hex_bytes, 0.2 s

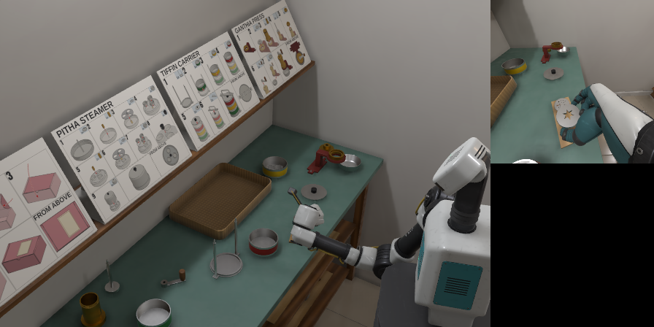R 209 1354 1598, -36 81 46, 79 0 61, 33, tips 15 14 124, 15 79 126, 6 44 69, -10 41 61, -21 40 55. Base. Camera 1457, 0 57 82, 100 0 0

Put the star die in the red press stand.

7F77F17E7800800800D0680080080080080080080080080080080080080080080081B7897F4
